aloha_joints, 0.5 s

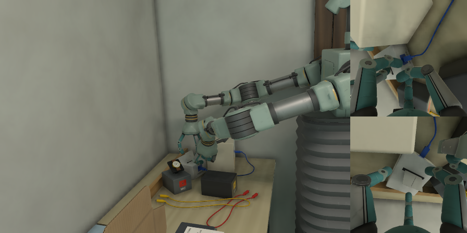R joints 71 13 -64 42 97 -104 -9, 661 -163 111, 3 6 -100, 40 92 7, 80, tips 0 -49 147, 41 24 147, -41 24 147. L joints 74 11 -98 71 96 -47 50, 583 -96 90, 18 -53 -83, -89 27 -37, 26, tips 0 -18 115, 19 -11 132, -19 -11 133. Torso joints 432. Base. Camera 338 1173 625, 28 -93 -24, -96 -26 -8
[1.284, 0.184, -1.715, 1.241, 1.679, -0.822, 0.875, 0.18, 0.000, -0.018, 0.115, 0.019, -0.011, 0.132, -0.019, -0.011, 0.133, 1.231, 0.224, -1.121, 0.736, 1.693, -1.821, -0.153, 0.56, 0.000, -0.049, 0.147, 0.041, 0.024, 0.147, -0.041, 0.024, 0.147, 0.432, 0.000, 0.000, 0.000]

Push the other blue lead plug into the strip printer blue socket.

[1.285, 0.147, -1.771, 1.250, 1.519, -0.798, 1.034, 0.23, 0.000, -0.027, 0.099, 0.019, -0.011, 0.132, -0.019, -0.011, 0.132, 1.225, 0.218, -1.120, 0.709, 1.679, -1.799, -0.182, 0.56, 0.000, -0.048, 0.146, 0.042, 0.024, 0.147, -0.042, 0.024, 0.147, 0.432, 0.000, 0.000, 0.000]
